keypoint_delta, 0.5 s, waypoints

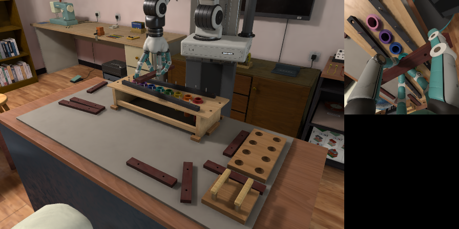R -67 367 1005, -1 100 1, 80 1 -60, 30, tips 0 -23 146, 90 -29 145, 13 19 146, -13 19 146, -90 -29 145. Base. Camera 571, 0 50 87, 100 0 0

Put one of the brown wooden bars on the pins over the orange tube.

R614504420513501489491500508t500510495i500500500m500492497r501492497l500500500
